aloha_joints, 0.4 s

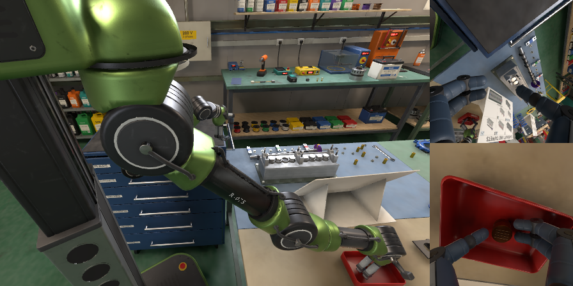R joints 25 38 34 21 -34 149, 670 -474 13, 1 0 -100, -99 13 -1, 37, tips 0 -28 130, 12 26 130, -12 27 131. L joints -12 -8 138 -25 -71 -145, 503 182 299, 43 -5 -90, 83 41 38, 44, tips 0 31 129, 12 -30 131, -12 -30 131. Torso joints 675. Base. Camera 25 -505 802, 42 72 -56, 86 -51 -2
[-0.211, -0.138, 2.416, -0.441, -1.246, -2.527, 0.35, 0.000, 0.031, 0.129, 0.012, -0.030, 0.131, -0.012, -0.030, 0.131, 0.440, 0.657, 0.588, 0.359, -0.591, 2.602, 0.30, 0.000, -0.028, 0.130, 0.012, 0.026, 0.130, -0.012, 0.027, 0.131, 0.675, 0.000, 0.000, 0.000]

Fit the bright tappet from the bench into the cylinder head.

[-0.211, -0.138, 2.416, -0.441, -1.246, -2.527, 0.35, 0.000, 0.031, 0.129, 0.012, -0.030, 0.131, -0.012, -0.030, 0.130, 0.438, 0.612, 0.717, 0.320, -0.670, 2.652, 0.30, 0.000, -0.029, 0.130, 0.012, 0.026, 0.130, -0.012, 0.028, 0.131, 0.675, 0.000, 0.000, 0.000]
